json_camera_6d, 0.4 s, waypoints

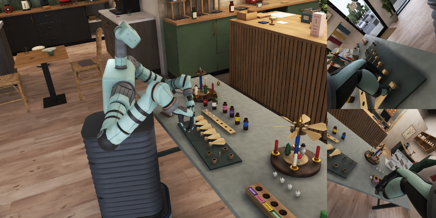R 94 79 1190, 10 88 46, 100 -8 -5, 0, tips 12 36 104, 18 44 105, 3 41 105. L 163 31 1792, 10 88 46, -29 -41 86, 14, tips 13 -20 104, 13 -58 105, 5 -36 62. Base. Camera 928, -10 -89 -45
{"right": {"position": [0.094, 0.079, 1.190], "rotation": [0.006, -0.460, 0.888, 0.995, -0.082, -0.050], "gripper": 0.000, "thumb": [0.012, 0.036, 0.104], "index": [0.018, 0.044, 0.105], "middle": [0.003, 0.041, 0.105]}, "left": {"position": [0.163, 0.031, 1.792], "rotation": [-0.953, 0.217, -0.211, -0.286, -0.413, 0.865], "gripper": 0.014, "thumb": [0.013, -0.020, 0.104], "index": [0.013, -0.058, 0.105], "middle": [0.005, -0.036, 0.062]}, "base": [0.000, 0.000, 0.000]}

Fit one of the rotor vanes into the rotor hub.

{"right": {"position": [0.094, 0.079, 1.190], "rotation": [0.006, -0.461, 0.887, 0.995, -0.082, -0.050], "gripper": 0.000, "thumb": [0.013, 0.040, 0.103], "index": [0.018, 0.042, 0.104], "middle": [0.003, 0.040, 0.104]}, "left": {"position": [0.166, 0.057, 1.808], "rotation": [-0.956, 0.205, -0.208, -0.278, -0.414, 0.867], "gripper": 0.006, "thumb": [0.013, -0.028, 0.103], "index": [0.013, -0.051, 0.104], "middle": [0.005, -0.036, 0.061]}, "base": [0.000, 0.000, 0.000]}
